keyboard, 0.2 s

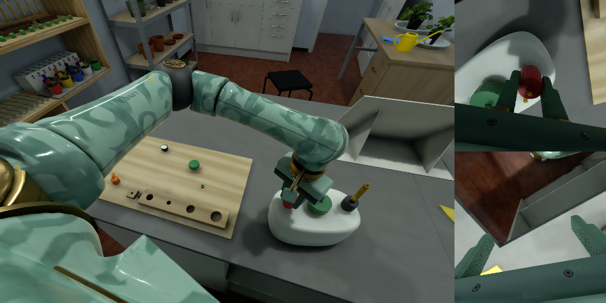R 369 409 -57, 0 100 0, -82 0 57, 110. L 163 447 248, 0 100 1, -64 -1 76, 29. Base. Head 35 47. Camera 598, 0 74 68, 100 0 0

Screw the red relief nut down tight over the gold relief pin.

L> e23 x29
